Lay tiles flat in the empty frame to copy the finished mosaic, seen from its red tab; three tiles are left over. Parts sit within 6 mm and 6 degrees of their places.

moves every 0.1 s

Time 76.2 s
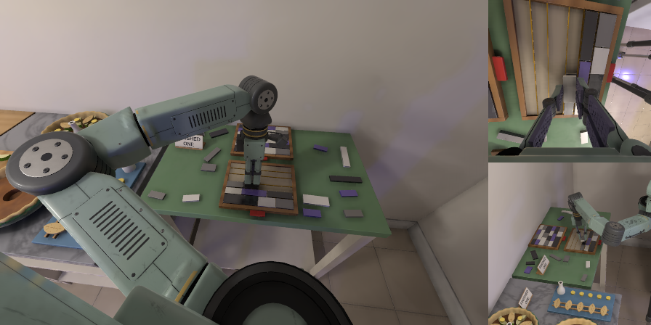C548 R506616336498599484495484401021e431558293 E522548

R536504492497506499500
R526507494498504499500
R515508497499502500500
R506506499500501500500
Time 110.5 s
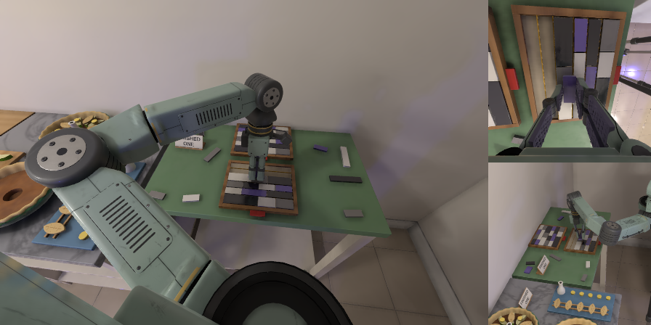C548 R505615341499599487489487402021e433559297 E522548

R461502528497500501500
R468505523497500501500
R478508516498500501500
R487509510499500501500
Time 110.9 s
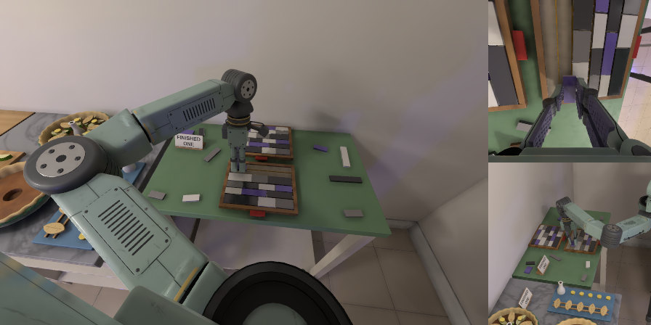C548 R493618350499598482489482402021e432562296 E522548

R495507504
R500504501500500501500
hold
hold
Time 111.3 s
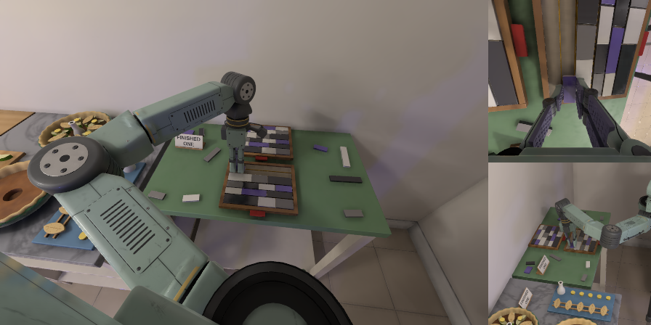C548 R492619351498598482489482402021e432563296 E522548

hold
R500503500
R501506500
R500506500
R499504501
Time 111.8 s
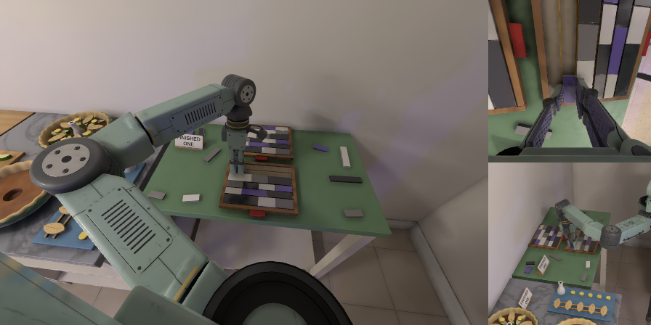C548 R493621351498598482489482402021e432564296 E522548

R499502501
R500501501
hold
hold
R500500500500500500510
